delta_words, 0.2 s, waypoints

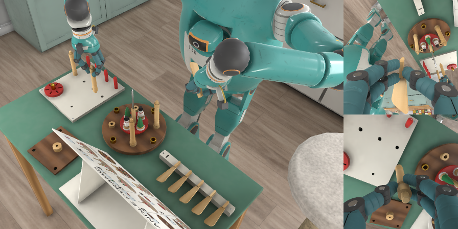R -240 804 903, 5 100 -2, 96 -6 -26, 7, tips 0 -12 144, 12 11 146, -12 13 146. L 106 639 658, -13 86 49, -96 0 -27, 1, tips 0 10 145, 12 -8 146, -12 -8 147. Base. Camera 976, 3 75 66, 100 -4 0

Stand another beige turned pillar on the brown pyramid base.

R right 29 near 48 tipaway 0 close 7t500510495i500491497m500492497 L up 1 tipaway 0 close 1t500491496i500508497m500510495 B499500500
